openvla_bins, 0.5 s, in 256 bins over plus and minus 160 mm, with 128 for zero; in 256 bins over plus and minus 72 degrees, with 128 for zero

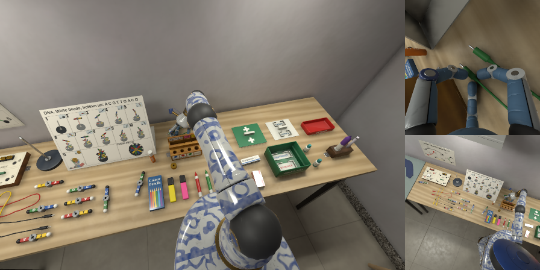R -142 11 1001, -46 76 46, 67 -4 74, 19, tips 0 -18 133, 16 8 133, -16 8 133. Base. Head -14 53. Camera 813, 0 -60 -80

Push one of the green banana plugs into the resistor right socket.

128 128 128 128 128 128 12 128 134 128 122 125 128 133 125 128 128 128 128 128 128
